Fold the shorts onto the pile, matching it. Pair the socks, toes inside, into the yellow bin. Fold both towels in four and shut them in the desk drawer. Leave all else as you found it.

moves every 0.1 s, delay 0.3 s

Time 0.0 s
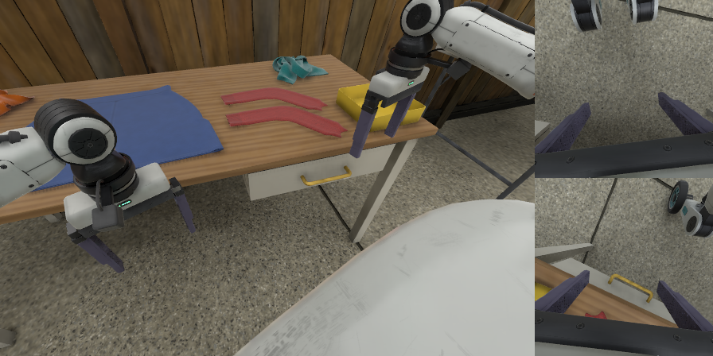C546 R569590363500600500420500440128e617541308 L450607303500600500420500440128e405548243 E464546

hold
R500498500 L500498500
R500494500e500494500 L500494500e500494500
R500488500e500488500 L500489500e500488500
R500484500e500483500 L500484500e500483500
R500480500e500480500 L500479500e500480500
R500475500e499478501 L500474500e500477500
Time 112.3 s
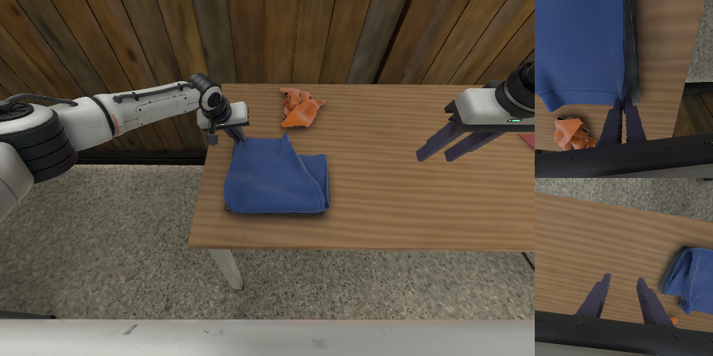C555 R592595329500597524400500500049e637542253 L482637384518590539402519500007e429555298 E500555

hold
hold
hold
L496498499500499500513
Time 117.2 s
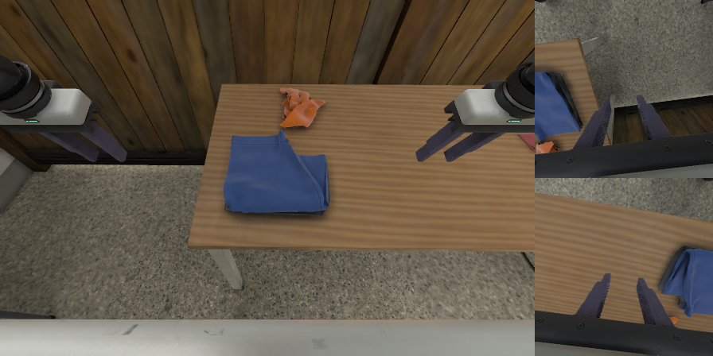C555 R593595329500597524400500500049e637543253 L420595328500597525400500499049e372531253 E500555

B500500465
L501500501 B500500459
R500500499 B500500453
B500500448
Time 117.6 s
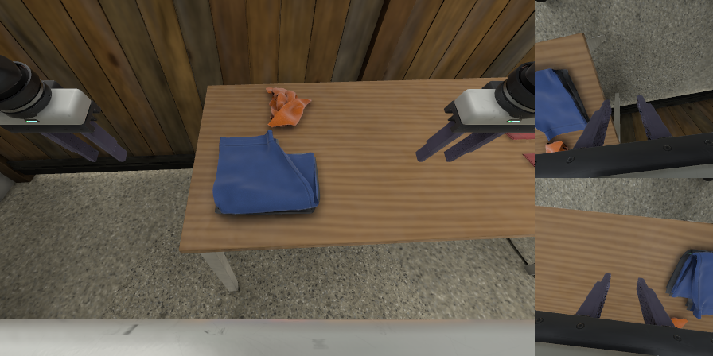C555 R593595329500597524400500500049e637542253 L420595328500597525400500499049e372531253 E500555

B500500443
B500500438
R501500500 B500500434
B500500431
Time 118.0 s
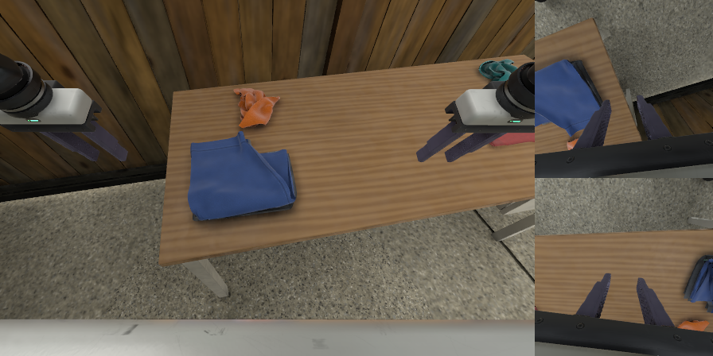C555 R593595328500597524400500500049e637542253 L420595328500597525400500500049e372531253 E500555

B500500427
L501500500 B500500424
B500500422
B500500420
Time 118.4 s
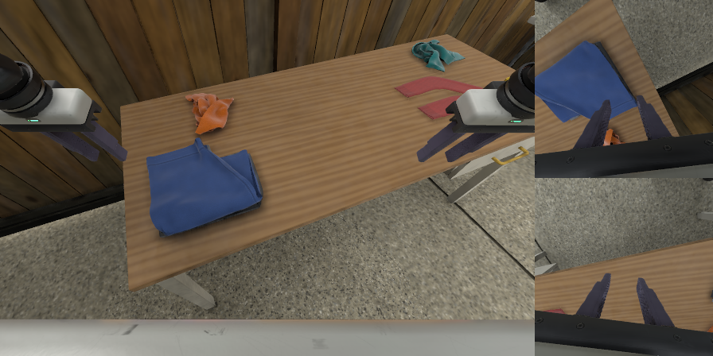C555 R593595328500597524400500500049e637542252 L420595328500597525400500499049e372531254 E500555

R500500499 B500500419
B500500418
B500500418
B500500418
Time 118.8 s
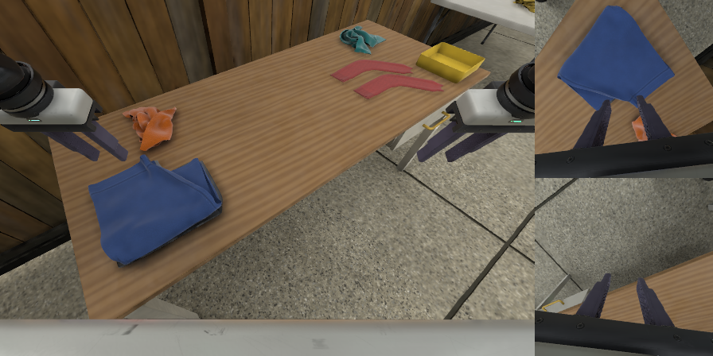C555 R593595328500597524400500500049e637542252 L420595328500597525400500499049e372531254 E500555

B500500419
B500500420
B500500422
B500500424
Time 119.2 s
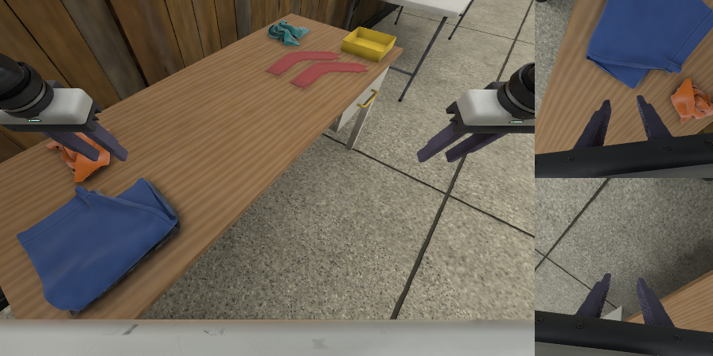C555 R593595328500597524400500500049e637542252 L420595328500597525400500499049e372531254 E500555

B500500427
B500500431
B500500435
L499500500 B500500439
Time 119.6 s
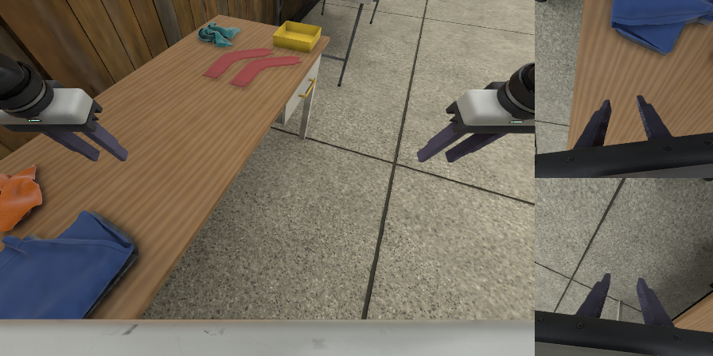C555 R593595328500597524400500500049e637542252 L420595328500597525400500499049e372531254 E500555

B500500444
R500500501 B500500449
B500500454
R499500500 B500500460
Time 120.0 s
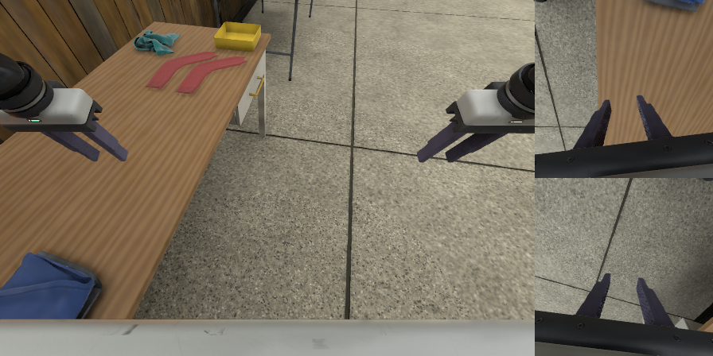C555 R593595328500597524400500500049e637542252 L420595328500597525400500499049e372531254 E500555

R499500500 B500500466
L499500499 B500500472
B500500479
B500500485
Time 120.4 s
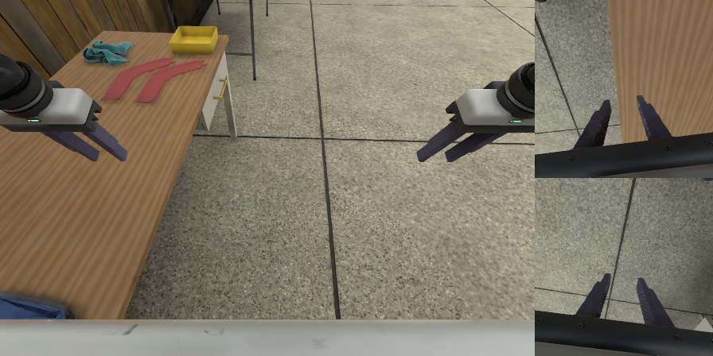C555 R593595328500597524400500500049e637542252 L420595328500597525400500499049e372531254 E500555

R499500501 L499500500 B500500491
hold
B504500500
B509500501
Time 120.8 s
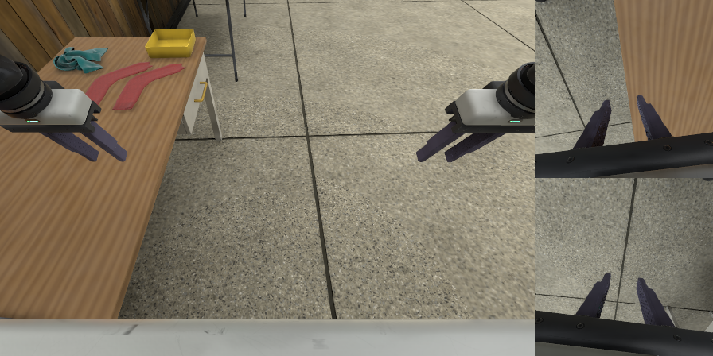C555 R593595328500597524400500500049e637542252 L420595328500597525400500499049e372531254 E500555

B513500500
B518500500
B523500500
B527500500
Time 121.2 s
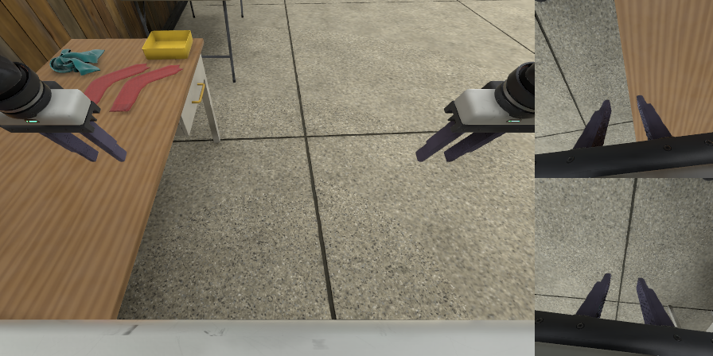C555 R593595329500597525400500500049e637543253 L420595328500597525400500499049e372531253 E500555

B532500500
B536500500
B540500500
B544500500
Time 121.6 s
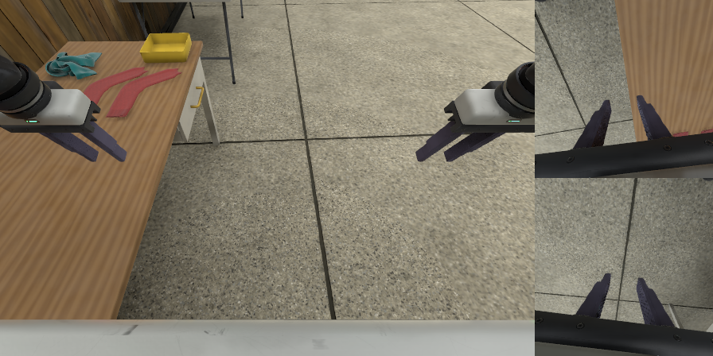C555 R593595329500597524400500500049e637543255 L420595328500597525400500499049e372531255 E500555

B548500500
B551500500
B555500501
B558500501
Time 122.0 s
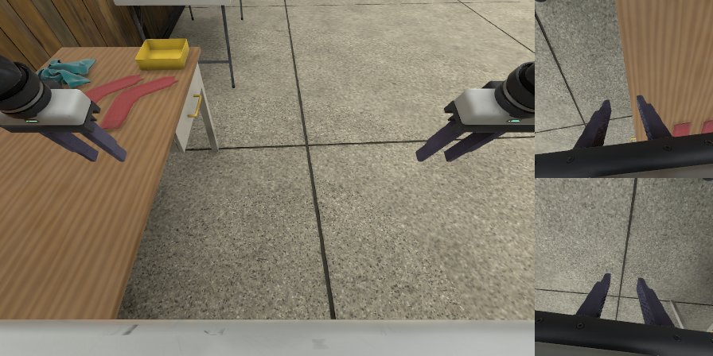C555 R593595329500597524400500500049e637543253 L420595328500597525400500499049e372531253 E500555

B561500500
B563500500
B565500500
B567500500
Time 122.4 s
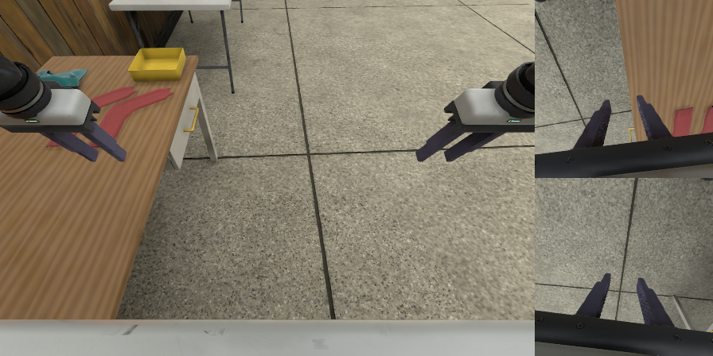C555 R593595329500597524400500500049e637543253 L420595328500597525400500499049e372531253 E500555

B569500500
B571500500
B572500500
B572500501
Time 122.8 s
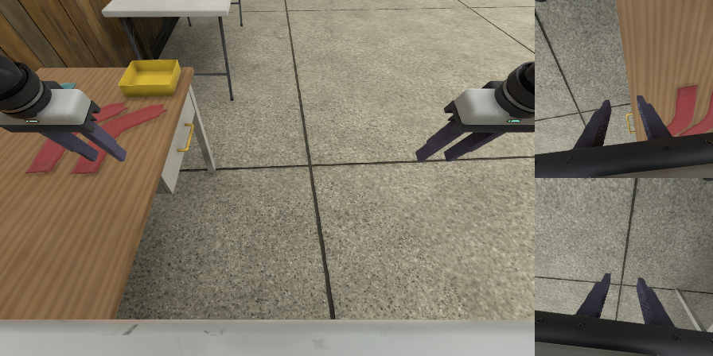C555 R593595329500597524400500500049e637543257 L420595328500597525400500499049e372531257 E500555

B572500501
B573500500
B573500500
B572500500
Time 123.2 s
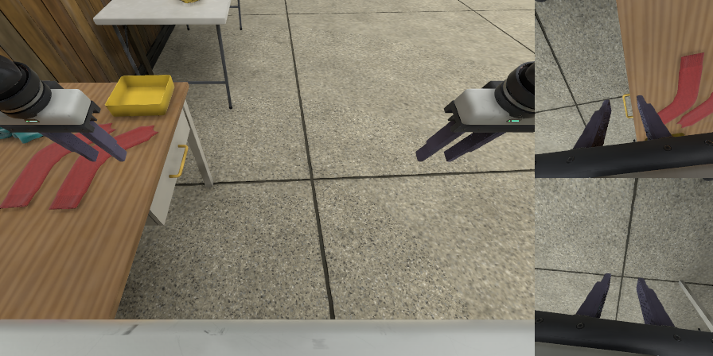C555 R593595329500597524400500500049e637543253 L420595328500597525400500499049e372531253 E500555

B571500500
B570500500
B569500501
B567500501
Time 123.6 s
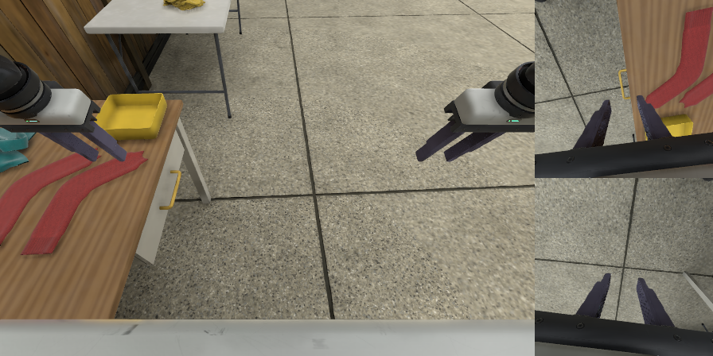C555 R593595329500597524400500500049e637543253 L420595328500597525400500499049e372531253 E500555

B564500500
B562500500
B560500500
B557500500
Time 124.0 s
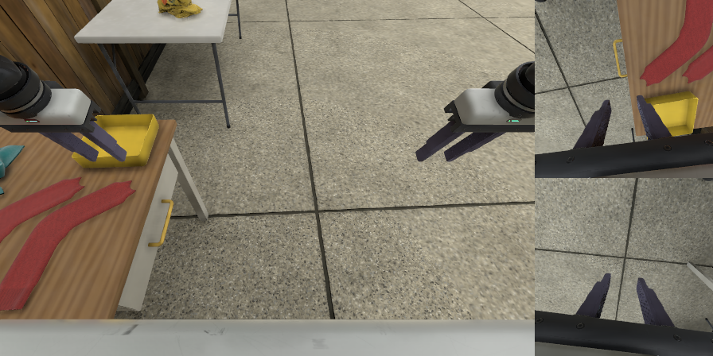C555 R593595329500597524400500500049e637543253 L420595328500597525400500499049e372531253 E500555

B553500500
B550500500
B546500500
B542500500
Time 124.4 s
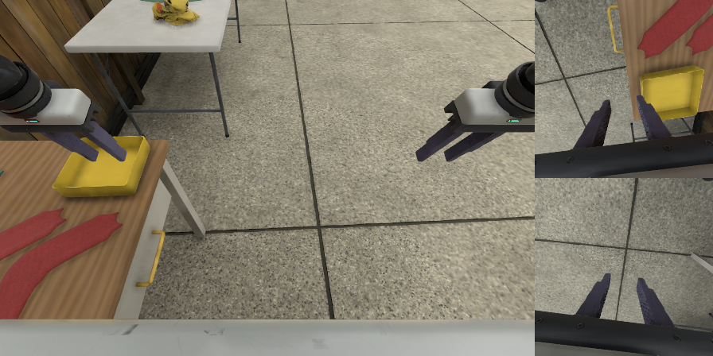C555 R593595329500597524400500500049e637543253 L420595328500597525400500499049e372531253 E500555

B539500500
B535500500
B530500501
B525500501
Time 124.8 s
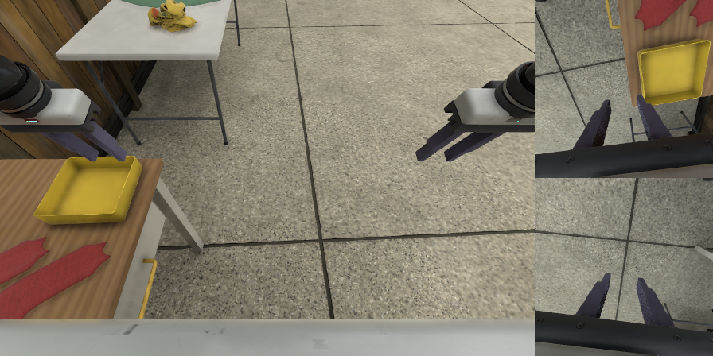C555 R593595329500597524400500500049e637543253 L420595328500597525400500499049e372531253 E500555

B521500500
B516500500
B511500500
B507500500
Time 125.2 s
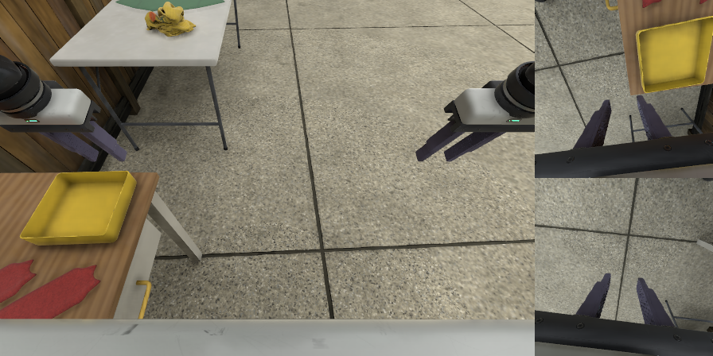C555 R593595329500597524400500500049e637543253 L420595328500597525400500499049e372531253 E500555

hold
B501500504
B501500511
B503500518
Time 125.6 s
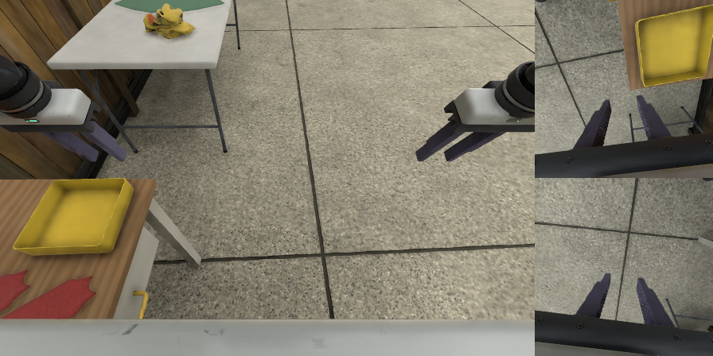C555 R593595329500597524400500500049e637543253 L420595328500597525400500499049e372531253 E500555

B505500524
L500500500 B506500531
R499500500 B507501537
L499500499 B508501543
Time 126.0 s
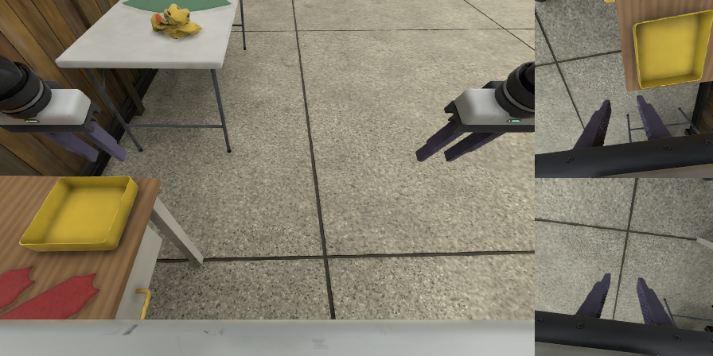C555 R593595329500597524400500500049e637543253 L420595328500597525400500499049e372531253 E500555

B509500548
R500500501 B510500553
B511501558
R499500500 L499500500500499500500 B511501563
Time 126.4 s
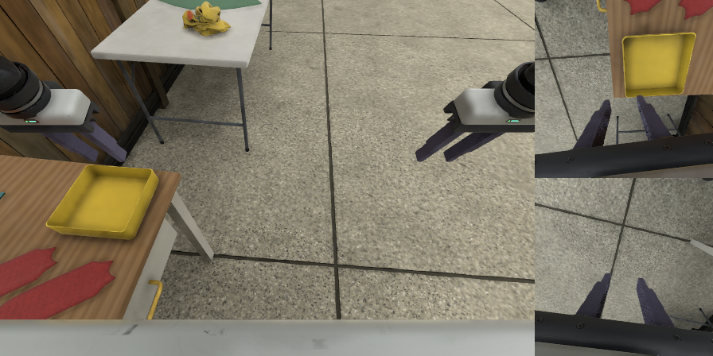C555 R592595329500597524400500500049e637543253 L420595328500597525400500499049e372531253 E500555

B512501568
B513501571
R500500501 B514501574
B514501577
